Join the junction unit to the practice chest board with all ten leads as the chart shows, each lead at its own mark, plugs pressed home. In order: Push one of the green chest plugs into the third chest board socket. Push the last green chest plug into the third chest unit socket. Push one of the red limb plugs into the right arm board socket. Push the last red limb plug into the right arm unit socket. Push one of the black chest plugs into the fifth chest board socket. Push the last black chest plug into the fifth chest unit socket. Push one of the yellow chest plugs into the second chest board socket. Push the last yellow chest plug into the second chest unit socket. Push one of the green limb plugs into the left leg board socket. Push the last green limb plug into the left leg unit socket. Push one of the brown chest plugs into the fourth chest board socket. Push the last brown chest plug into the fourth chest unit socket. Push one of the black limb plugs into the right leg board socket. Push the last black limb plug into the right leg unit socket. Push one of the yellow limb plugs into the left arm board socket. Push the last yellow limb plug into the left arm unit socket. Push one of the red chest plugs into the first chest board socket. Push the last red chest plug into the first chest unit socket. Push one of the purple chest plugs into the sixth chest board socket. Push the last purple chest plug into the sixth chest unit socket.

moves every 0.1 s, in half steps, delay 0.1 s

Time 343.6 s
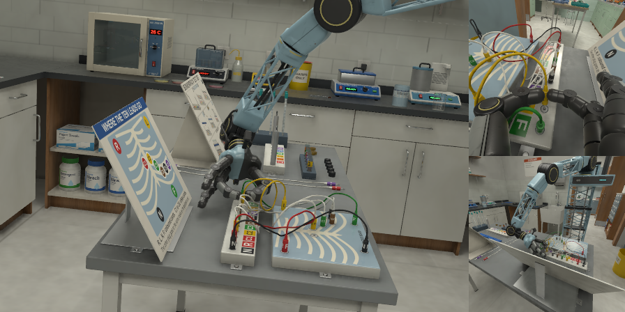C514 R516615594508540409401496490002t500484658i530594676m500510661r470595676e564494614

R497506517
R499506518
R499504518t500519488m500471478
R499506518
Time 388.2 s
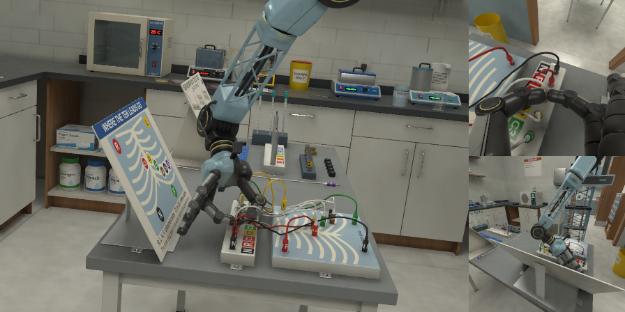C514 R511615547522563425404501473000t500486657i530608669m500510660r470610668e548479551

R503490500t500489502i500515489m500513500r500513490
R500472503t500489501m500514501
R496454505t500494500m500508501
R494438519501500502500
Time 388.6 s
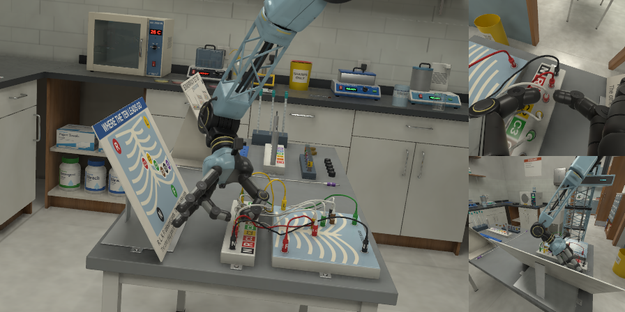C514 R511611547521563425404501473022t500477658i530623658m500522660r470624658e548477550

R496428538r500501499
R504430556510508503500
R522446563521522505500
R537462564530532508500
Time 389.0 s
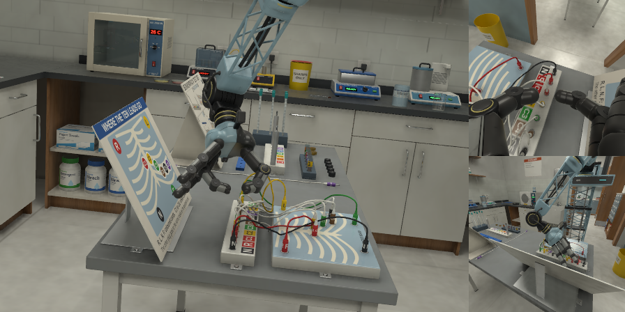C514 R511598556517567427403500477024t500475657i530623658m500523660r470624658e547465550

R545470569538536507500
R554474577542544504500
R560480585547552500500e520422433
R568486596546558499500e518446443
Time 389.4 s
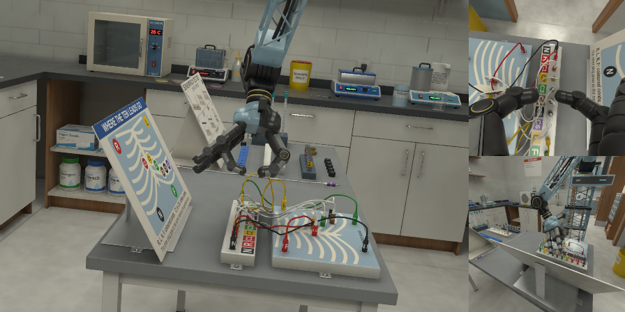C514 R520592571495584445400498506025t500475657i530623658m500523660r470623658e548446542

R572492609541560495500e513464463
R573498620534562492500e506480491
R571504624529560492500e500498503
R569504625526558491500e495506514
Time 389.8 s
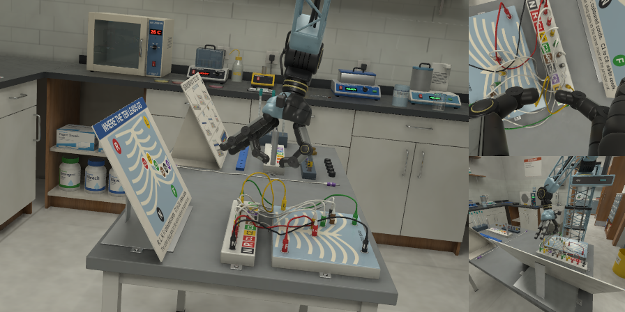C514 R534590593481595474411494545025t500475658i530623658m500523660r470623658e551437536

R570506622523556491500e493512528
R568506624520556490500e492514536
R568506624517556490500e490516544
R568508624516556488500e490518554
